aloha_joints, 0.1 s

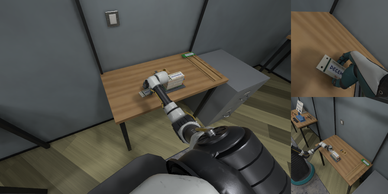R joints 22 25 79 25 -63 -3, 552 -415 14, 0 -1 -100, 100 -4 0, 53, tips 15 12 124, 24 80 125, 6 80 125, -10 40 65, -22 39 59. Torso joints 360. Base. Head -34 49. Camera 69 -48 662, 52 -37 -77, -56 -83 1
[0.384, 0.439, 1.375, 0.434, -1.097, -0.046, 0.56, 0.015, 0.012, 0.124, 0.024, 0.080, 0.125, 0.006, 0.080, 0.125, -0.010, 0.040, 0.065, -0.022, 0.039, 0.059, 0.360, 0.000, 0.000, 0.000, -0.598, 0.849]

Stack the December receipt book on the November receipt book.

[0.381, 0.442, 1.385, 0.435, -1.106, -0.041, 0.39, 0.016, 0.021, 0.123, 0.023, 0.076, 0.125, 0.006, 0.078, 0.124, -0.010, 0.040, 0.062, -0.020, 0.039, 0.056, 0.360, 0.000, 0.000, 0.000, -0.597, 0.849]
